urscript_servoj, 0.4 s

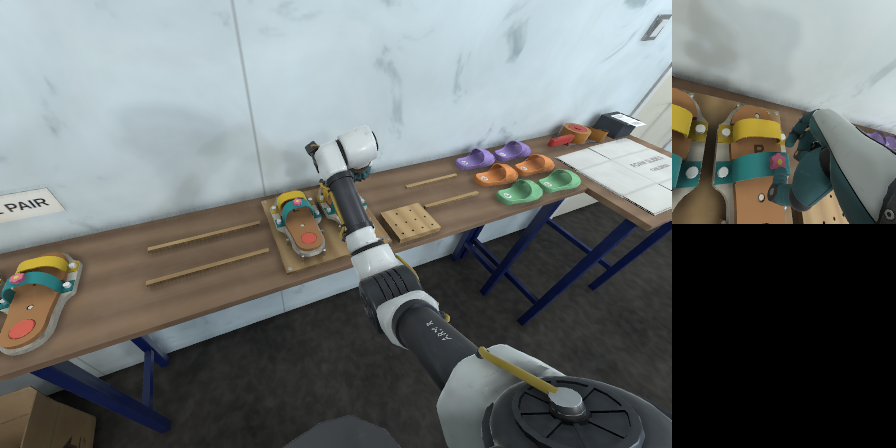R joints 48 15 74 -6 -84 27, 638 -411 91, 1 -2 -100, 81 -58 2, 17, tips 17 25 106, 17 69 108, 6 43 74, -10 42 63, -21 39 58. Torso joints 272. Base. Head -30 40. Camera 113 -46 583, 60 -38 -71, -49 -87 5
servoj([0.8410, 0.2683, 1.2993, -0.1127, -1.4699, 0.4728])
rq_move(211)
set_thumb([0.017, 0.025, 0.106])
set_index([0.017, 0.069, 0.108])
set_middle([0.006, 0.043, 0.074])
set_ring([-0.010, 0.042, 0.063])
set_little([-0.021, 0.039, 0.058])
set_torso([0.272])
set_base([0.000, 0.000, 0.0000])
set_head([-0.5176, 0.6982])

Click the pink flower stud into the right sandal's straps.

servoj([0.8541, 0.2690, 1.2522, -0.1388, -1.3915, 0.4930])
set_ring([-0.010, 0.041, 0.065])
set_little([-0.021, 0.039, 0.059])
set_head([-0.5147, 0.6993])
